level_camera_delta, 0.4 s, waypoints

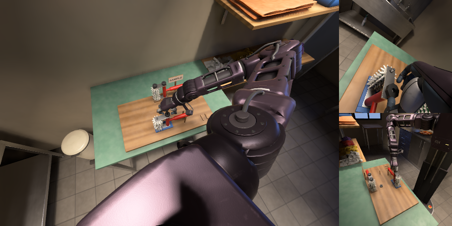R -11 547 290, 1 100 0, -100 1 0, 21, tips 13 16 91, 14 62 91, 5 37 62, -8 34 55, -19 34 49. Base. Head -39 62. Camera 710, 0 88 47, 100 0 0

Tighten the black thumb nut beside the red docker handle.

R499500499499433500500t500500500i500500500m500500500r500500501l501499501 B500500500
